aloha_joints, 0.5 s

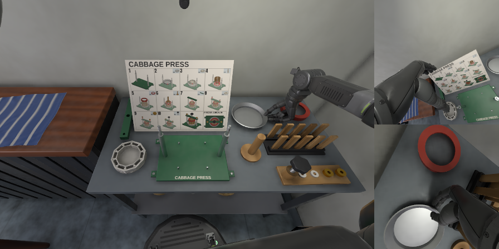R joints 79 63 -91 67 92 -74 112, 505 -476 34, 21 60 -77, -25 -73 -64, 16, tips 14 31 124, 24 62 125, 7 62 125, -9 40 66, -21 39 59. L joints 121 1 -61 74 73 -115 68, 434 -58 511, 0 0 -100, -100 0 0, 96, tips 15 12 123, 21 -106 124, 4 -106 125, -13 -107 122, -28 -104 102. Torso joints 289. Base. Head -9 49. Camera 90 -16 573, 61 -10 -78, -16 -99 0
[2.119, 0.011, -1.063, 1.299, 1.273, -2.010, 1.184, 1.00, 0.015, 0.012, 0.123, 0.021, -0.106, 0.124, 0.004, -0.106, 0.125, -0.013, -0.107, 0.122, -0.028, -0.104, 0.102, 1.381, 1.108, -1.596, 1.166, 1.608, -1.293, 1.949, 0.16, 0.014, 0.031, 0.124, 0.024, 0.062, 0.125, 0.007, 0.062, 0.125, -0.009, 0.040, 0.066, -0.021, 0.039, 0.059, 0.289, 0.000, 0.000, 0.000, -0.159, 0.855]

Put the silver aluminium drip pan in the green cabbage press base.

[2.119, 0.011, -1.063, 1.299, 1.274, -2.010, 1.184, 1.00, 0.015, 0.012, 0.123, 0.021, -0.106, 0.124, 0.004, -0.106, 0.125, -0.013, -0.107, 0.122, -0.028, -0.104, 0.102, 1.366, 1.096, -1.597, 1.167, 1.604, -1.277, 1.961, 0.11, 0.015, 0.035, 0.124, 0.024, 0.058, 0.125, 0.007, 0.059, 0.125, -0.009, 0.040, 0.065, -0.021, 0.039, 0.059, 0.289, 0.000, 0.000, 0.000, -0.160, 0.855]
